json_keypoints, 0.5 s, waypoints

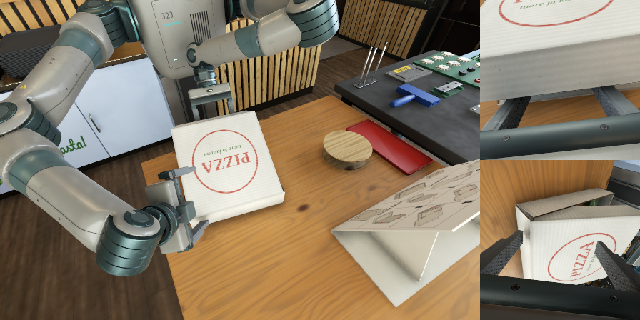R 594 -190 99, -59 46 -66, -69 14 71, 128. L 388 -38 74, 53 -10 -85, -19 -98 0, 98. Base. Camera 952 -224 571, -63 28 -72, 46 89 -6
{"right": {"points": [665.1, -246.1, 177.9, 644.8, -200.8, 46.0, 543.4, -179.9, 151.8]}, "left": {"points": [325.1, -26.6, 175.8, 376.9, -96.0, 74.1, 399.4, 19.4, 74.7]}, "base": [0.0, 0.0, 0.000]}

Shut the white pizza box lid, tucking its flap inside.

{"right": {"points": [622.2, -237.6, 185.8, 640.4, -199.6, 51.3, 513.1, -174.5, 122.5]}, "left": {"points": [303.6, -75.8, 201.5, 329.2, -106.8, 85.4, 339.3, -55.0, 85.8]}, "base": [-0.1, 0.1, 0.000]}
